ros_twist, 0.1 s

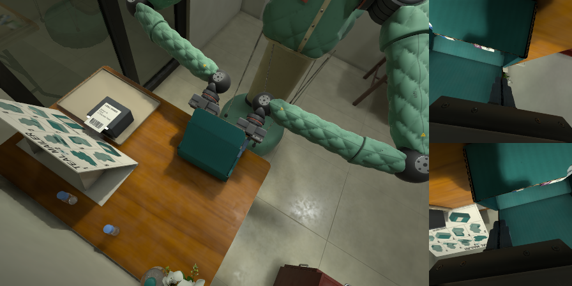R 696 -147 864, 92 1 -39, -1 100 2, 2. L 689 49 864, 92 5 -40, -6 100 -2, 2. Base. Camera 1048 64 1565, -44 -14 -89, -51 85 12

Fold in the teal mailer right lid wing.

right_twist: {linear: {x: -0.021, y: -0.002, z: -0.054}, angular: {x: 0.00, y: -0.62, z: 0.00}}
right_gripper: {position: 0.000}
left_twist: {linear: {x: -0.019, y: -0.003, z: -0.050}, angular: {x: 0.05, y: -0.59, z: 0.00}}
left_gripper: {position: 0.000}
cmd_vel: {linear: {x: 0.000, y: 0.000}, angular: {z: 0.00}}
